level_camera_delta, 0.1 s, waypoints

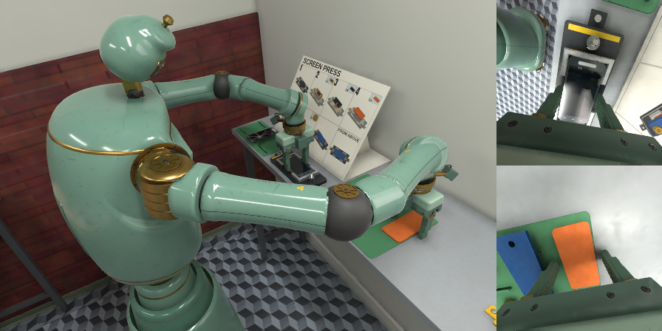R 320 632 589, 0 100 1, 46 1 -89, 76. L 77 615 876, 0 100 -1, 90 0 44, 57. Base. Camera 646, -7 57 82, 99 13 0

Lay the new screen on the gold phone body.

R500500500500500500460 L500502500500500500514 B500500499
